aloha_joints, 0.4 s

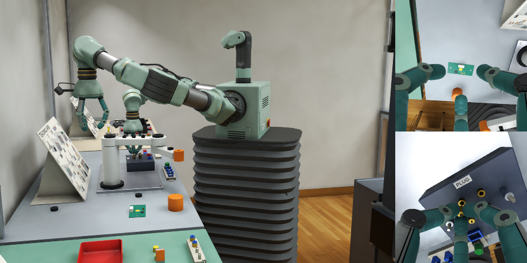R joints 97 12 -102 81 -111 96 -21, 540 -17 86, 0 0 -100, -52 -86 0, 6, tips 0 -11 146, 10 5 146, -9 5 146. L joints 138 69 -117 83 -132 142 -70, 419 520 297, 0 0 -100, 89 -45 0, 45, tips 0 30 147, 26 -15 146, -26 -15 146. Torso joints 334. Base. Camera -337 1688 522, 31 -93 -18, -95 -31 -1
[2.408, 1.204, -2.034, 1.457, -2.299, 2.482, -1.213, 0.32, 0.000, 0.030, 0.147, 0.026, -0.015, 0.146, -0.026, -0.015, 0.146, 1.695, 0.205, -1.782, 1.408, -1.934, 1.682, -0.361, 0.04, 0.000, -0.011, 0.146, 0.010, 0.005, 0.146, -0.009, 0.005, 0.146, 0.334, 0.000, 0.000, 0.000]

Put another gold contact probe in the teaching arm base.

[2.407, 1.204, -2.033, 1.458, -2.298, 2.482, -1.212, 0.32, 0.000, 0.031, 0.147, 0.027, -0.015, 0.146, -0.027, -0.015, 0.146, 1.671, 0.212, -1.760, 1.405, -1.959, 1.693, -0.370, 0.00, 0.000, -0.002, 0.141, -0.002, -0.003, 0.138, 0.003, -0.001, 0.139, 0.334, 0.000, 0.000, 0.000]
